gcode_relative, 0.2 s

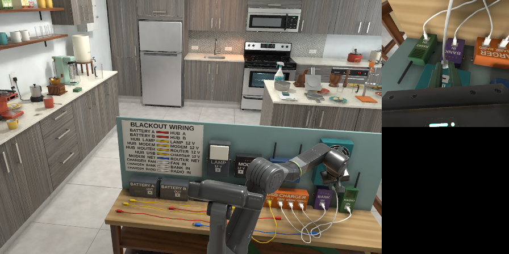R 505 -527 213, 47 -25 -84, -2 96 -29, 12. Base. Camera -682 6 983, 91 10 -40, 12 -99 2

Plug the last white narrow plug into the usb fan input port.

G91 G1 X9.9 Y-6.2 Z-0.6 A-0.5 B-0.3 C-1.0 S0.0
